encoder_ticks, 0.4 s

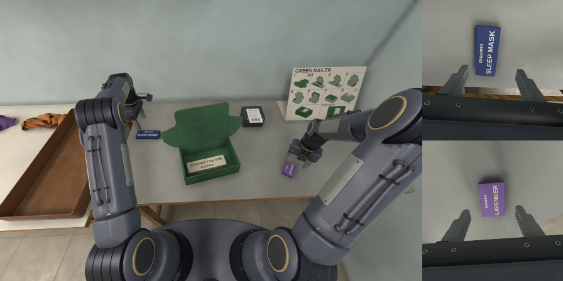R joints 7 29 -21 103 -12 42 12, 421 -385 80, 0 0 -100, -49 -87 0, 72. L joints 2 56 -27 46 3 75 -107, 630 362 130, -1 -1 -100, -100 0 1, 76. Torso joints 534. Base. Head 0 52. Camera 49 0 721, 61 0 -79, 0 -100 0
2133,2373,1805,3222,1909,2522,2190,72,2070,2691,1741,2572,2086,2901,830,76,534,0,0,2048,2049,2640

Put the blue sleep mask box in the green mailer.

2133,2372,1805,3222,1909,2522,2190,72,2100,2757,1757,2537,2090,2861,825,76,535,0,0,2048,2049,2640
